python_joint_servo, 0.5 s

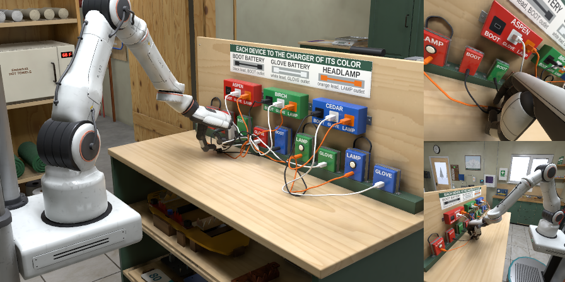R joints -30 27 110 -89 38 112, 672 232 18, 19 4 -98, 91 -39 16, 7, tips 25 46 154, 25 86 156, 9 62 104, -14 57 93, -30 56 84. Torso joints 517. Base. Camera -312 -1111 570, 55 78 -30, 81 -58 -2
arm.servo_j([-0.528, 0.465, 1.928, -1.546, 0.655, 1.961])
arm.gripper.move(0.007)
arm.move_thumb(0.025, 0.046, 0.154)
arm.move_index(0.025, 0.086, 0.156)
arm.move_middle(0.009, 0.062, 0.104)
arm.move_ring(-0.014, 0.057, 0.093)
arm.move_little(-0.030, 0.056, 0.084)
torso.move(0.517)
base.move(0.000, 0.000, 0.000)

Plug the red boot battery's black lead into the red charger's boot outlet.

arm.servo_j([-0.527, 0.468, 1.929, -1.552, 0.652, 1.969])
arm.move_thumb(0.024, 0.046, 0.154)
arm.move_index(0.024, 0.088, 0.157)
arm.move_middle(0.009, 0.062, 0.105)
arm.move_ring(-0.014, 0.057, 0.094)
